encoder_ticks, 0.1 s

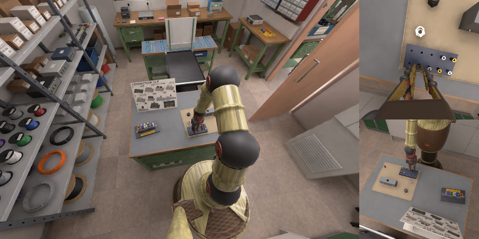R joints 8 23 42 99 -1 17 -23, 494 -68 80, -1 0 -100, 26 -97 0, 20. Torso joints 411. Base. Camera 46 176 1028, 52 -12 -85, -22 -98 0
2143,2313,2522,3170,2040,2238,1792,20,411,0,0,2048

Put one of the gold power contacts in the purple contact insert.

2144,2318,2524,3167,2040,2233,1791,20,411,0,0,2048
